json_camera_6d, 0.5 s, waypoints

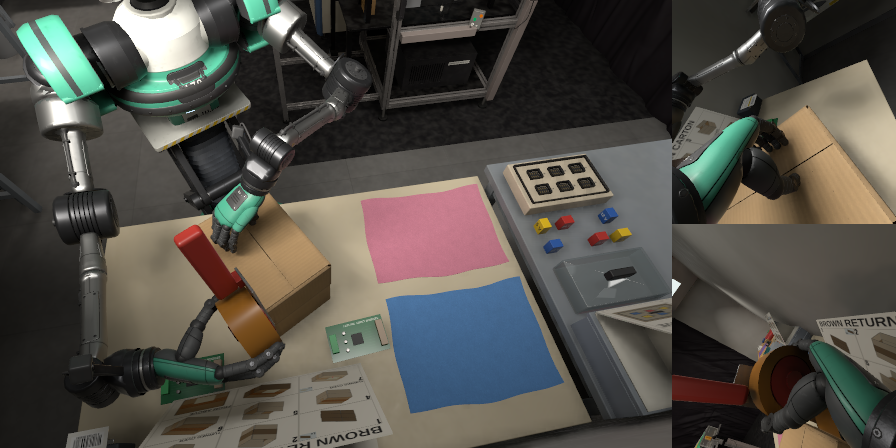R -138 144 568, 61 -69 39, 79 57 -23, 96, tips 15 -7 123, 21 113 119, 4 113 123, -13 109 121, -28 106 101. L -208 10 812, -1 51 86, 79 -53 32, 47, tips 16 -17 124, 21 -78 125, 4 -81 125, -12 -83 121, -27 -85 110. Base. Camera 1711, 0 -51 -86
{"right": {"position": [-0.138, 0.144, 0.568], "rotation": [0.065, -0.450, -0.891, 0.788, 0.571, -0.231], "gripper": 0.096, "thumb": [0.015, -0.007, 0.123], "index": [0.021, 0.113, 0.119], "middle": [0.004, 0.113, 0.123], "ring": [-0.013, 0.109, 0.121], "little": [-0.028, 0.106, 0.101]}, "left": {"position": [-0.208, 0.010, 0.812], "rotation": [-0.616, -0.681, 0.396, 0.788, -0.526, 0.321], "gripper": 0.047, "thumb": [0.016, -0.017, 0.124], "index": [0.021, -0.078, 0.125], "middle": [0.004, -0.081, 0.125], "ring": [-0.012, -0.083, 0.121], "little": [-0.027, -0.085, 0.110]}, "base": [0.000, 0.000, 0.000]}

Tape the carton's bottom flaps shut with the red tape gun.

{"right": {"position": [-0.074, 0.124, 0.602], "rotation": [0.066, -0.449, -0.891, 0.786, 0.573, -0.231], "gripper": 0.090, "thumb": [0.015, 0.023, 0.124], "index": [0.018, 0.097, 0.123], "middle": [0.005, 0.092, 0.125], "ring": [-0.011, 0.102, 0.123], "little": [-0.028, 0.107, 0.100]}, "left": {"position": [-0.205, 0.014, 0.820], "rotation": [-0.617, -0.681, 0.393, 0.787, -0.532, 0.313], "gripper": 0.055, "thumb": [0.015, -0.012, 0.125], "index": [0.021, -0.081, 0.125], "middle": [0.004, -0.082, 0.125], "ring": [-0.012, -0.083, 0.121], "little": [-0.027, -0.085, 0.110]}, "base": [0.000, 0.000, 0.000]}
